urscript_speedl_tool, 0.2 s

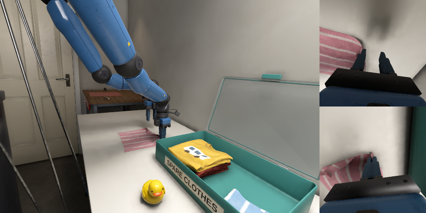R 37 355 782, 6 100 2, 48 -1 -88, 3. L -39 307 969, 0 100 0, 85 0 53, 40. Base. Camera 1169, 1 22 97, 100 -6 0

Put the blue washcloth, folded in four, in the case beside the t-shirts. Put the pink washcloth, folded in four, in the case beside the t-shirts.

speedl(in_tool([0.002, -0.001, 0.002, 0.00, 0.00, 0.00]), a=5) # right
rq_move(145) # right
speedl(in_tool([0.001, -0.005, -0.001, 0.00, 0.00, 0.00]), a=5) # left
rq_move(148) # left
set_base([0.000, 0.000, 0.00])
